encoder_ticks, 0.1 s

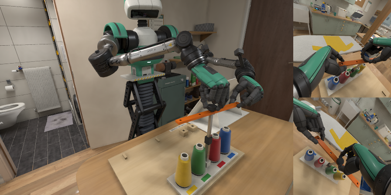R joints 66 34 -59 81 48 -72 33, 618 -149 269, -1 1 -100, 99 13 -1, 9, tips 11 30 123, 22 64 125, 6 44 69, -10 40 61, -21 40 55. L joints 61 18 -58 54 100 -40 15, 639 -30 253, -16 -80 -58, -98 20 0, 4, tips 15 -34 124, 16 -61 126, 7 -45 63, -10 -43 56, -22 -42 51. Torso joints 428. Base. Camera 842 -545 464, -78 51 -36, 56 83 -5
2802,2432,1377,2972,2597,1232,2427,9,11,30,123,22,64,125,6,44,69,-10,40,61,-21,40,55,2746,2256,1384,2665,3185,1594,2219,4,15,-34,124,16,-61,126,7,-45,63,-10,-43,56,-22,-42,51,428,0,0,2048

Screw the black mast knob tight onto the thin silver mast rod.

2824,2362,1348,2949,2447,1077,2743,0,20,60,111,21,35,112,6,44,66,-10,40,58,-21,40,53,2746,2256,1383,2667,3184,1594,2221,0,16,-51,118,18,-44,120,7,-45,63,-10,-43,55,-22,-42,51,428,0,0,2048
